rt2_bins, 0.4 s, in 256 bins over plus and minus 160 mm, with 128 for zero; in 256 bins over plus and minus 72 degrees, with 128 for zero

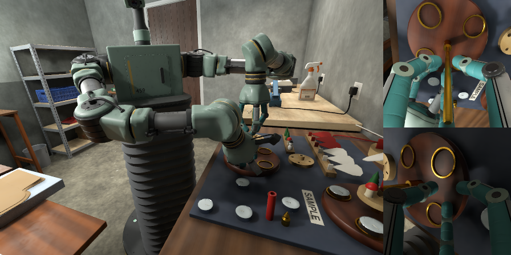R 452 235 53, -26 59 -77, 31 -70 -64, 30, tips 0 -23 146, 20 12 146, -20 11 147. L 391 281 136, 0 0 -100, -4 100 0, 18, tips 0 17 147, 15 -9 147, -14 -9 147. Base. Camera 832 -74 352, -89 29 -35, 33 94 -6

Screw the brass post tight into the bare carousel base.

0 128 128 128 128 128 128 192 128 128 128 127 128 128 128 128 128 128 128 128 128 128 189 239 128 124 127 125 130 128 132 131 128 128 128 128
